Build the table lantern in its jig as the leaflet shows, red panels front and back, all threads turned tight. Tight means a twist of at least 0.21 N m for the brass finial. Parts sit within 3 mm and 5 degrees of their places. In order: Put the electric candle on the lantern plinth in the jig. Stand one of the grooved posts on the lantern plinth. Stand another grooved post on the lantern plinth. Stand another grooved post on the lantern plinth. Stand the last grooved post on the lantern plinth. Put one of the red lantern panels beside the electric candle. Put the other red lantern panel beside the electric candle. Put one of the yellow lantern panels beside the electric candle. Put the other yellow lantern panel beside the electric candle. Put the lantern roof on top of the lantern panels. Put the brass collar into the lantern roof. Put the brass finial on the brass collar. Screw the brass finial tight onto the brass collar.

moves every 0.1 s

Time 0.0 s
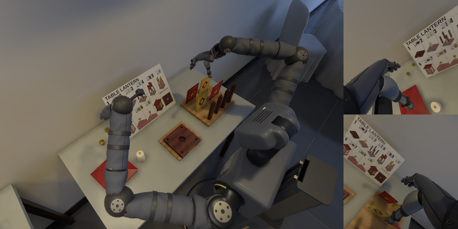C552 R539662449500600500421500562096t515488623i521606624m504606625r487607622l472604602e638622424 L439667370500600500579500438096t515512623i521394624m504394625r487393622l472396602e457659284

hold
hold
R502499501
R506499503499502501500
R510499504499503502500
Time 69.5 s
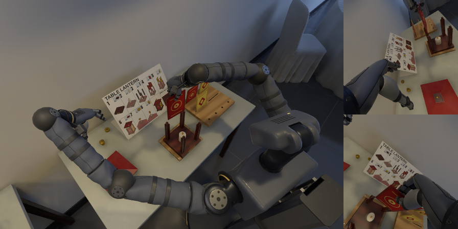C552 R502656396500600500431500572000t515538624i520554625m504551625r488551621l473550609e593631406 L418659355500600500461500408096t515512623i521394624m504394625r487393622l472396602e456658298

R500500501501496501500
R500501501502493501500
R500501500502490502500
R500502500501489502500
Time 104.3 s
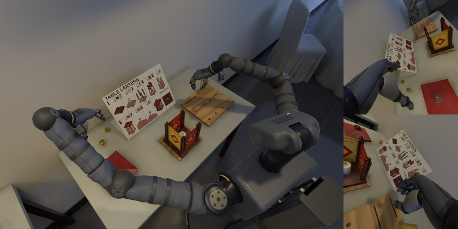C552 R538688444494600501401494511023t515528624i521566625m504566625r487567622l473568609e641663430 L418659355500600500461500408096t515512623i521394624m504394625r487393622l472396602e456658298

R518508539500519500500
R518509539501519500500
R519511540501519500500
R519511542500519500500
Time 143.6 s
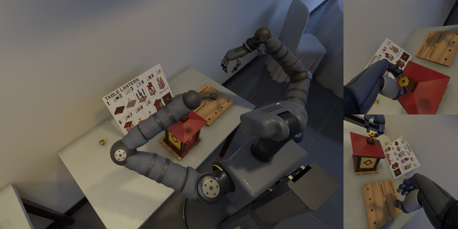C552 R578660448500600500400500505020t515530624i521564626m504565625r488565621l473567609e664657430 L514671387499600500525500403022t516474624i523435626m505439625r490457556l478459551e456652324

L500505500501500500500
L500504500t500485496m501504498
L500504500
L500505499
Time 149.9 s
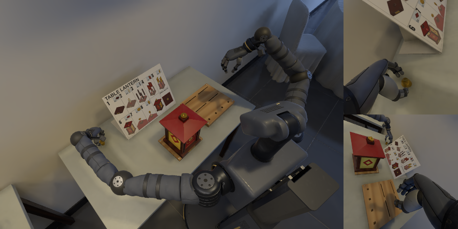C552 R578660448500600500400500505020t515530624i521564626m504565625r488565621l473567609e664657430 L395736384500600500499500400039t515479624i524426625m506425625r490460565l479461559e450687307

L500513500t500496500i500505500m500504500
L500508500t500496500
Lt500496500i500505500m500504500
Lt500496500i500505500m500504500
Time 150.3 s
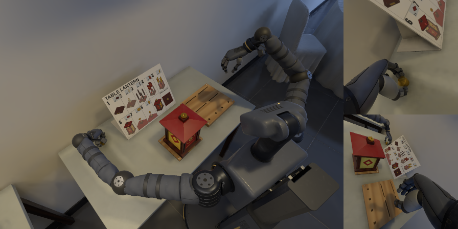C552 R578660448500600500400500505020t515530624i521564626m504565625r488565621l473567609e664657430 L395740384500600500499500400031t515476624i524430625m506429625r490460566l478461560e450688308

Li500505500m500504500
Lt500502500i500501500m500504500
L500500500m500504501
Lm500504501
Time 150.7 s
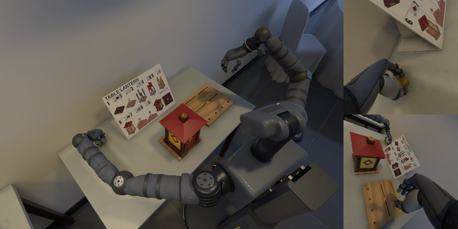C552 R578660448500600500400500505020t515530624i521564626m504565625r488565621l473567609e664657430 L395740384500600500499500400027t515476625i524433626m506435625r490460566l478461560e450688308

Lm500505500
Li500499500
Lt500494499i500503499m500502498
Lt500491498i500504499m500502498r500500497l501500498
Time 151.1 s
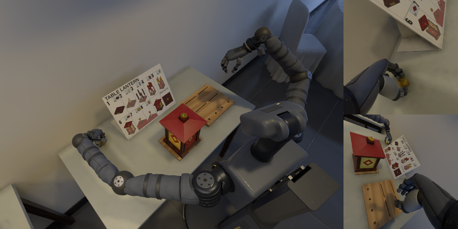C552 R578660448500600500400500505020t515530624i521564626m504565625r488565621l473567609e664657430 L395740384500600500499500400026t515477624i524434625m506438626r490460566l478461560e450688308

hold
Lm500504499r500500497l501500497
Lt501491498i499504499m500505498r500500497
L500497500i499505499l501500497
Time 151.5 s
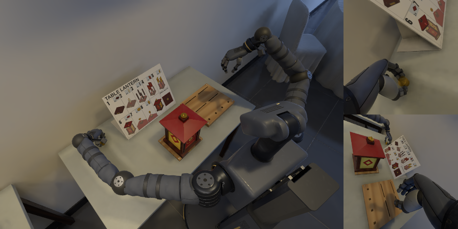C552 R578660448500600500400500505020t515530624i521564626m504565625r488565621l473567609e664657430 L395740384500600500499500400023t515474624i524434625m507438625r490460562l479461556e450688308

L500494500r500500497
Ll500500498
L501498500r500499497l500500498
L501499500
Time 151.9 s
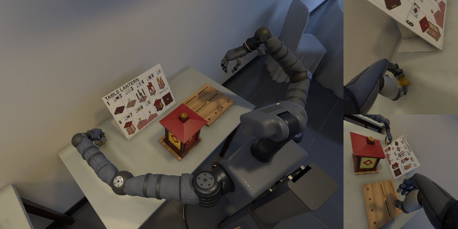C552 R578660448500600500400500505020t515530624i521564626m504565625r488565621l473567609e664657430 L394738384500600500499500400023t515475624i524435625m507438625r490460559l479461554e450688308

Lt501489498i499505499l500499498
L500499500t501487497i499507498m499506498r500499499
R500498500 L500497500t501486497l500499499
R500494500e500494500 L500494500t501487497r499499499l500499499e500492500
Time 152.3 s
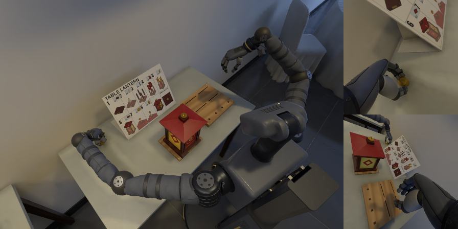C552 R578659449500600500400500505020t515530624i521564626m504565625r488565621l473567609e663657430 L395738384500600500499500400022t515474624i524435625m506438625r490459557l479460552e450688308

R501490500e501489500 L500490500r499499499e500488500
R501486499e501486500 L500485500e500485500
R501483499e500483500 L501483500e500483500
R500479500e500480500 L500479500e500480500
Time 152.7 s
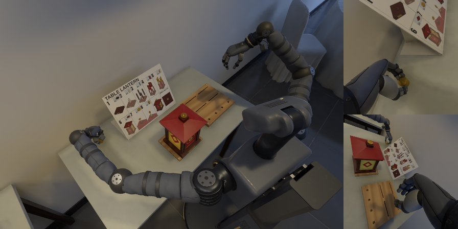C552 R578652448500600500400500505020t515530624i521564626m504565625r488565621l473567609e663651430 L395731384500600500499500400022t515474624i524435625m506438625r490458556l478459551e450681308

R500476500e499478500 L500476500e500478500
R500475500e498477501 L501474500e500478500
R500476500e499478500 L501475500e500478499
R500479500e500479500 L500478500e500479500
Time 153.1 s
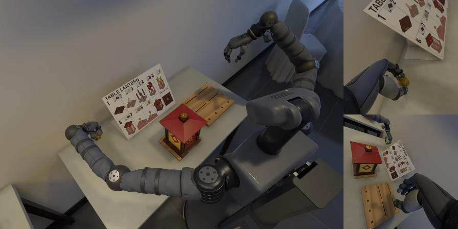C552 R578642448500600500400500505020t515530624i521564626m504565625r488565621l473567609e663641430 L395720384500600500499500400022t515474624i524435625m506438625r490458556l478459551e450672307

R500480500e500480500 L500479500e500480500
R500480500e500480500 L500479500e500480500
R501481499e500481500 L500481500e500480500
R501481499e500482500 L500481500e500481500
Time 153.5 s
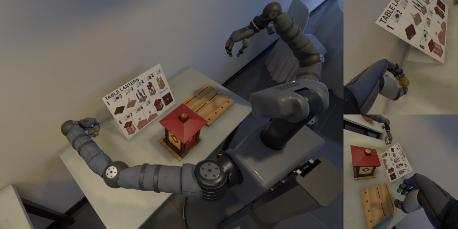C552 R578633448500600500400500505020t515530624i521564626m504565625r488565621l473567609e663632430 L394712384500600500499500400022t515474624i524435625m506438625r490458556l478459551e450663308

R501483500e500483500 L501483500e500483500
R500483500e500482500 L501483499e500483500
R500481500e500480500 L500480499e500480500
R500479500e500479500 L500479500e500479500
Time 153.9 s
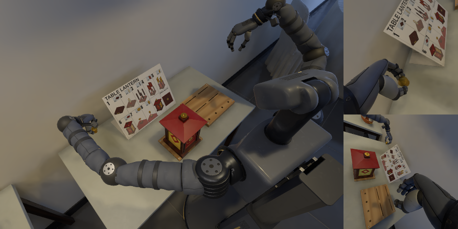C552 R578626448500600500400500505020t515530624i521564626m504565625r488565621l473567609e663624430 L395705384500600500499500400022t515474624i524435625m506438625r490458556l478459551e450655307

R501480500e500480500 L500479500e500480500
R500481500e500481500 L501480500e500481500
R500479500e500480500 L500479500e500479500
R500479500e500480500 L500479500t500487497i499508498m500505499r500499499l500499500e500479500
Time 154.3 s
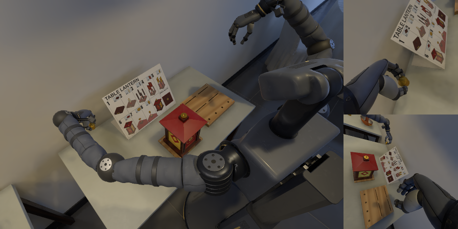C552 R578616449500600500400500505020t515530624i521564626m504565625r488565621l473567609e663615430 L394695384500600500499500400022t515474624i524435625m506438625r490458556l478459551e450646307

R501480499e500480500 L500479500e500480500
R501481499e501481500 L501481500e500481500
R500480500e500480500 L501480500e500480500
R500480500e500480500 L500480500e500480500
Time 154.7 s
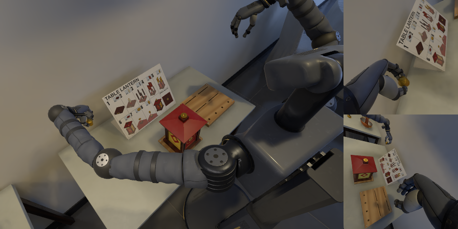C552 R578608448500600500400500505020t515530624i521564626m504565625r488565621l473567609e663607430 L395686384500600500499500400022t515474624i524435625m506438626r490457556l478458551e450637307

R500481500e500481500 L500481500e500481500
R500481500e500481500 L500480500e500481500
R500482500e500481500 L500481500e500481500
R501482500e500482500 L500481500e500482500
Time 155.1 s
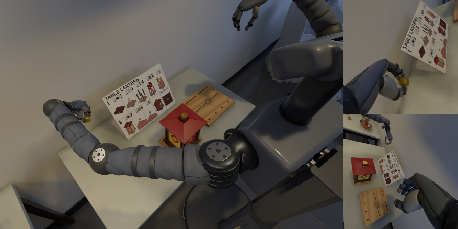C552 R578600448500600500400500505020t515530624i521564626m504565625r488565621l473567609e663598430 L394678384500600500499500400022t515474624i524435625m506438626r490457556l478458551e450629308

R501483500e500483500 L501482500e500483500
R501481500e500482500 L501481500e500482500
R500482499e500481500 L500482499e500481500
R500481499e500481500 L500481499e500481500
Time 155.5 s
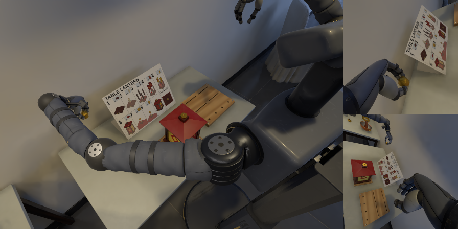C552 R578592448500600500400500505020t515530624i521564626m504565625r488565621l473567609e663590430 L395670384500600500499500400022t515474624i524435625m506438626r490457556l478458551e450621308

R500480500e500480500 L500479500e500480500
R500480500e500481500 L500480500e500481500
R501482500e500482500 L500482500e500482500
R501486500e502484500 L501485500e500484500
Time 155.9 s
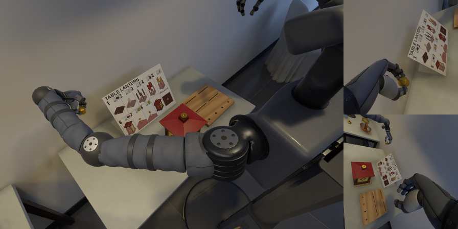C552 R578583448500600500400500505020t515530624i521564626m504565625r488565621l473567609e663582430 L394662384500600500499500400022t515474624i524435625m506438626r490457556l478458551e450613308

R500490500e503486500 L500488500e501485501
R500493500e502491500 L500493500e500490501
hold
hold
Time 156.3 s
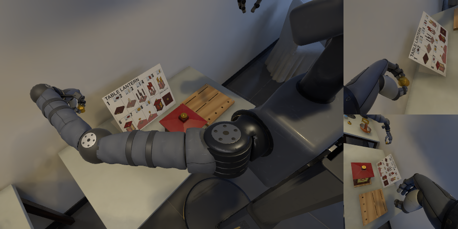C552 R578581448500600500400500505020t515530624i521564626m504565625r488565621l473567609e664578430 L395660384500600500499500400022t515474624i524435625m506438626r490457556l478458551e450608308

L500498500t502487497i498508497m500505498
hold
hold
L510499500500502500500
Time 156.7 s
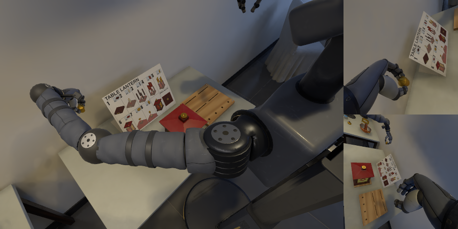C552 R578581449500600500400500505020t515530624i521564626m504565625r488565621l473567609e664578430 L395659384500600500499500400022t515474624i523435625m506438625r490457556l478458551e450608308

L522500501500504500500
L536501501500507500500
L548501501500509499500
L553501501501510499500
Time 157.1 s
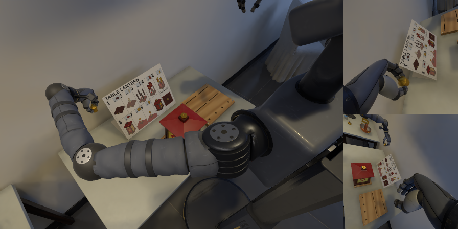C552 R578581448500600500400500505020t515530624i521564626m504565625r488565621l473567609e664578430 L412660384500600500487500401022t515474624i523435625m506438625r490457556l478458551e450610297

L553501501501510500500
L553501502500510500500
L553502502500511499500e501497487
L552502502500511499500e501497490
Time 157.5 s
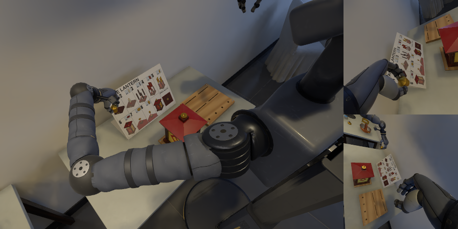C552 R578581448500600500400500505020t515530624i521564626m504565625r488565621l473567609e664578430 L432661385499600500474500404022t515474624i523435625m506438625r490457556l478458551e450609288

L552501502500511499500e501499493
L552502502500511499500e500499498
L552502502500510499500e500500499
L552501502500509500500
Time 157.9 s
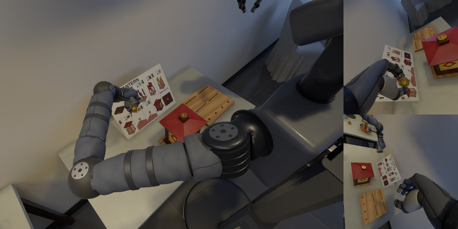C552 R578581448500600500400500505020t515530624i521564626m504565625r488565621l473567609e664578430 L458662386500600500457500410022t515474624i523435625m506438625r490457556l478458551e450609286

L553502502500508500500
L553502502500508499500
L552501502500509499500
L552501502500509500500
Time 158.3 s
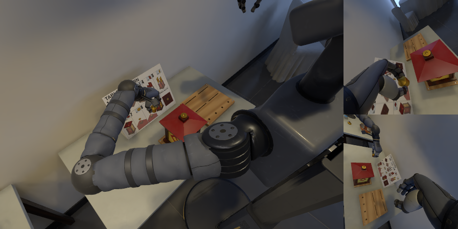C552 R578581448500600500400500505020t515530624i521564626m504565625r488565621l473567609e664578430 L481663387500600500446500416022t515474624i523435625m506438625r490457556l478458551e450611289

L552502502500510500500
L552502502500511499500
L552502502500512499500e501507525
L549503501500510500500
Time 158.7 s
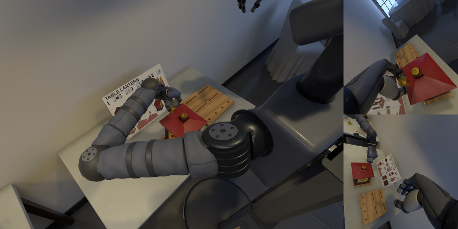C552 R578581448500600500400500505020t515530624i521564626m504565625r488565621l473567609e664578430 L503664387500600500433500426022t515474624i523435625m506438625r490457556l478458551e451614298

L544504501500507500500
L529507501500504500500
L513508500500502500500
L504505500t500487497m500504499
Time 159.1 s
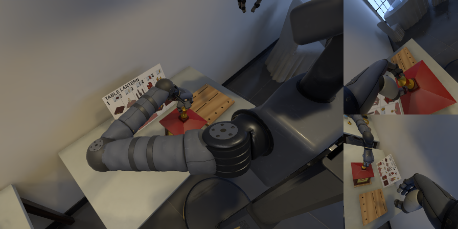C552 R578581449500600500400500505020t515530624i521564626m504565625r488565621l473567609e664578430 L514667388500600500429500430022t515474624i523435625m506438625r490457556l478458551e452618306

hold
hold
L500500499
hold
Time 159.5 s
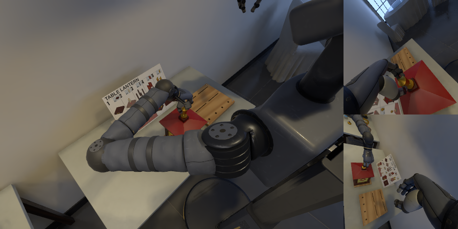C552 R578581449500600500400500505020t515530624i521564626m504565625r488565621l473567609e664578430 L514667387500600500429500430022t515474624i523435625m506438626r490457556l478458551e452618306

L500502500501500500500
L499504500502500500500
L499506500
L499505499
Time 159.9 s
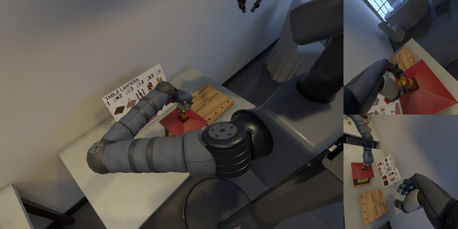C552 R578581448500600500400500505020t515530624i521564626m504565625r488565621l473567609e664578430 L514669388500600502429501430022t515474624i523435625m506438626r490457556l478458551e452619305

hold
hold
L501500500
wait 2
L500501500
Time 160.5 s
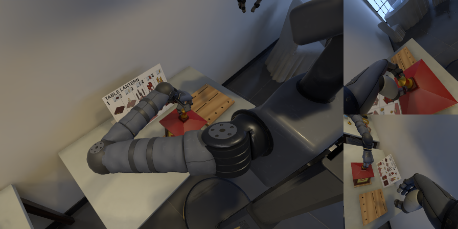C552 R578581449500600500400500505020t515530624i521564626m504565625r488565621l473567609e664578430 L514670388500600502429501430022t515474624i523435625m506438626r490457556l478458551e452619305

L501503500
L501505500
L500505500
L500500500
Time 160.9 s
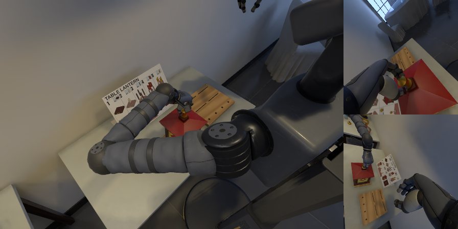C552 R578581448500600500400500505020t515530624i521564626m504565625r488565621l473567609e664578430 L514671388500600502429502430022t515474624i523435624m506438626r490457556l478458551e452620305

hold
hold
hold
hold
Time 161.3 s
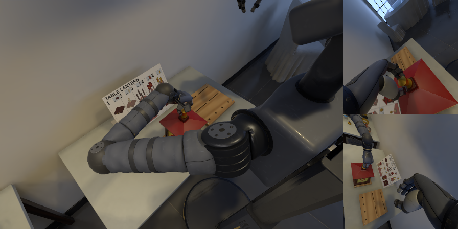C552 R578581449500600500400500505020t515530624i521564626m504565625r488565621l473567609e664578430 L514671388500600502429501430022t514474624i523435625m506438626r490457556l478458551e452620305

hold
L500495500
L499492500
L499492500
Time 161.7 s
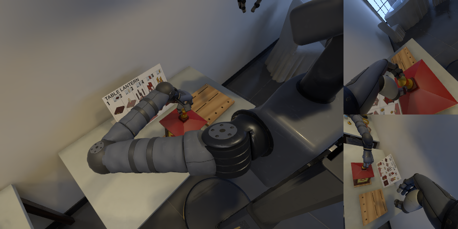C552 R578581448500600500400500505020t515530624i521564626m504565625r488565621l473567609e664578430 L514669388500600502429501430022t514474624i523435625m506438626r490457556l478458551e452619305

L500493500
hold
hold
hold
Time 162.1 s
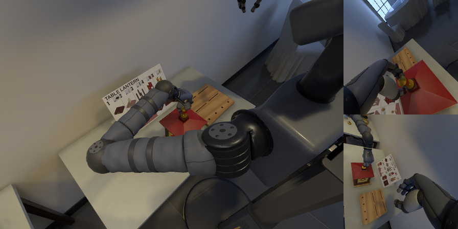C552 R578581448500600500400500505020t515530624i521564626m504565625r488565621l473567609e664578430 L514667388500600502429501430022t514474624i523435625m506438626r490457556l478458551e452619305

hold
L500502500499500501500t502487497m500505497
L500504499
L500505500
L500504500
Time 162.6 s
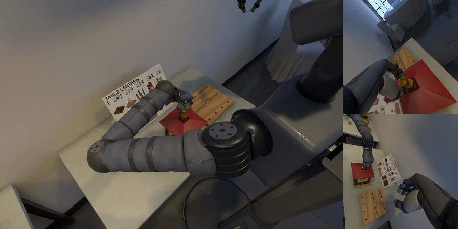C552 R578581449500600500400500505020t515530624i521564626m504565625r488565621l473567609e664578430 L514669388499600501429500430022t515474624i523435625m506438625r490457556l478458551e452619305

hold
L500501499
hold
hold
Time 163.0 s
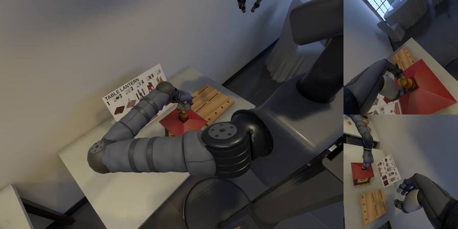C552 R578581449500600500400500505020t515530624i521564626m504565625r488565621l473567609e664578430 L514670388499600501429500430022t515474624i523435625m506438625r490457556l478458551e452620305

hold
L501501500
L501503501
L500505500
L500505500
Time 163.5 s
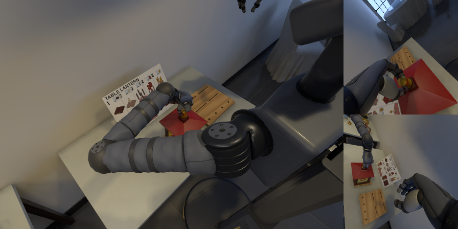C552 R578581449500600500400500505020t515530624i521564626m504565625r488565621l473567609e664578430 L514671388499600501429500430022t515474624i523435625m506438625r490457556l478458551e453620305

L500505500
L500504500
hold
L500501499
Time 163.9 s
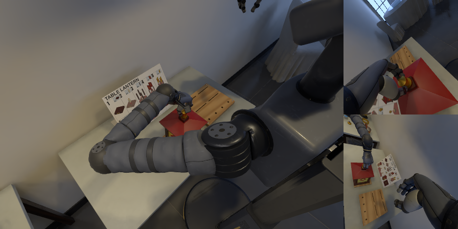C552 R578581449500600500400500505020t515530624i521564626m504565625r488565621l473567609e664578430 L514673388499600501429500430022t515474624i523435625m506438625r490457556l478458551e453621305

hold
hold
hold
L501500500499506500500
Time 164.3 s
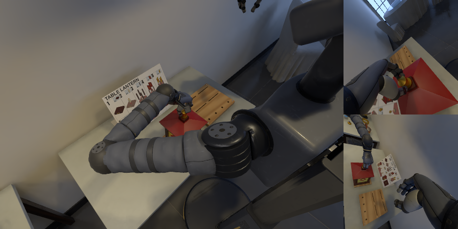C552 R578581448500600500400500505020t515530624i521564626m504565625r488565621l473567609e664578430 L514673388499600501428500430022t515474624i523435625m506438625r490457556l478458551e453621305

L501500500499511499500
L500501500500513499500
L500501500500515499500m500504499
L501501500499528500500
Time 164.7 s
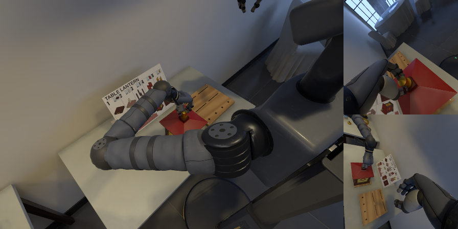C552 R578581448500600500400500505020t515530624i521564626m504565625r488565621l473567609e664578430 L514673388500600500414500449022t515474624i523435625m506438625r490457556l478458551e453621308

L501501500499543501500
L502501500500550500500
L502501500500551499500
L502501499500551500500e515499544
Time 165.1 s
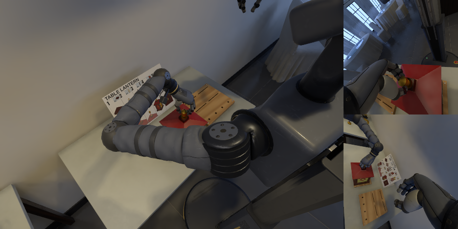C552 R578581449500600500400500505020t515530624i521564626m504565625r488565621l473567609e664578430 L515673388500600500402500520022t515474624i523435625m506439625r490457556l478458551e457622323

L502501498500552500500
L501501498499552501500
L501501498499551501500e520494540
L501501498500551501500e517479538
